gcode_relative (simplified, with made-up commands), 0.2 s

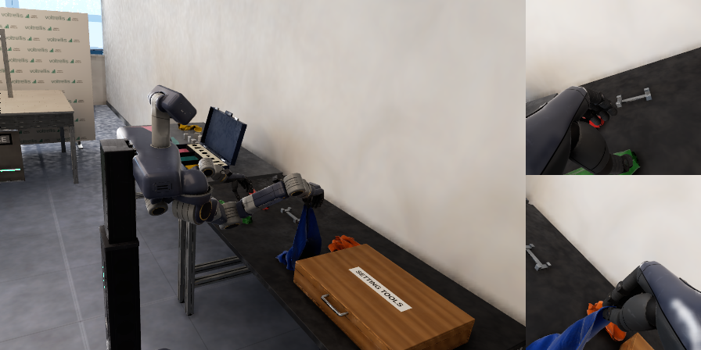R 607 -96 1107, 32 24 -92, 81 43 40, 0, tips 14 40 125, 21 51 126, 4 48 126, -13 47 121, -28 48 110. L 478 246 1019, 40 -18 -90, -88 -34 -32, 61, tips 15 -9 125, 21 -84 126, 4 -84 125, -13 -84 122, -27 -87 109. Base. Camera -288 -1385 1799, 43 83 -35, 90 -43 8

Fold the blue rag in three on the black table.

T1 G91 G1 X4.8 Y11.2 Z28.2 A3.5 B-2.6 C-4.9 S0.0
T2 G91 G1 X4.6 Y-8.4 Z9.3 A-3.5 B-4.1 C2.4 S60.6
